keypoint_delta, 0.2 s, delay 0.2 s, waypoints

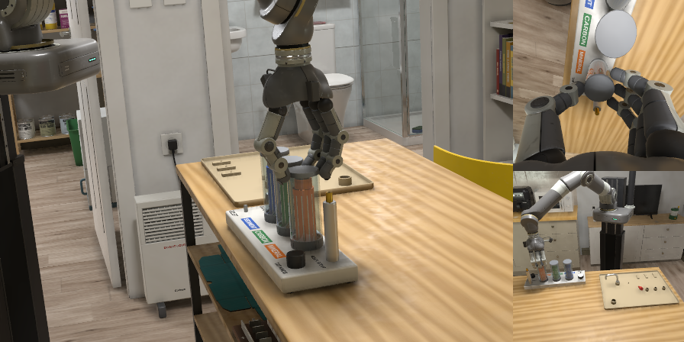R 50 359 1405, 1 100 1, 89 -1 45, 50, tips 0 -36 175, 30 28 177, 0 37 178, -30 28 177. Base. Camera 534, -2 25 97, 100 7 0

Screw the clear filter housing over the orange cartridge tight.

R500502503509499546490499451t500519495i500495499m500483497r500494499 B500500500
